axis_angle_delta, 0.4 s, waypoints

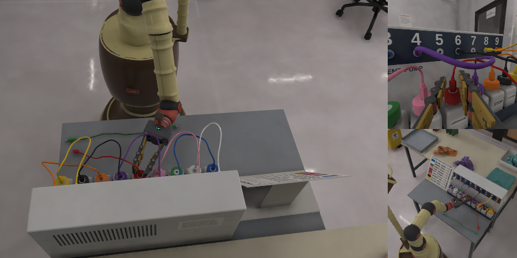R 703 147 865, 98 -21 1, -21 -98 2, 27. Base. Camera 1243 291 1904, -57 1 -82, -10 99 8

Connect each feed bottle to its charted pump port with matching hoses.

position: -9.7 -0.6 1.6; rotation: 0.72 -0.31 -0.63 12.6
base: 0.0 0.0 0.0
